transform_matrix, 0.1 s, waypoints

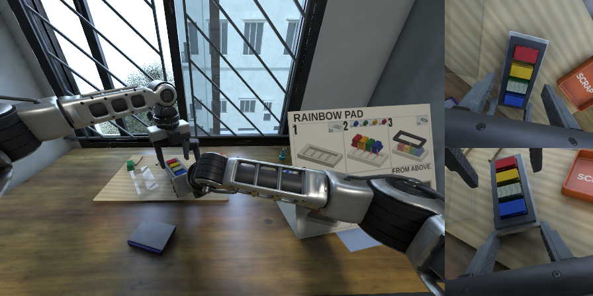R 456 227 36, 44 56 -70, 79 -62 0, 59. L 500 285 85, 0 -1 -100, 79 -62 1, 69. Base. Camera 127 24 378, 84 23 -50, 26 -96 0
right matrix: 0.428 0.788 0.442 0.456 0.550 -0.615 0.564 0.227 0.717 0.002 -0.697 0.036; gripper: 0.059
left matrix: 0.618 0.786 0.001 0.500 0.786 -0.618 -0.007 0.285 -0.005 0.006 -1.000 0.085; gripper: 0.069
base: 0.000 0.000 0.000

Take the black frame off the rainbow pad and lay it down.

right matrix: 0.435 0.782 0.446 0.456 0.544 -0.623 0.562 0.227 0.717 -0.002 -0.697 0.036; gripper: 0.049
left matrix: 0.625 0.781 -0.007 0.501 0.781 -0.625 -0.004 0.285 -0.007 -0.003 -1.000 0.078
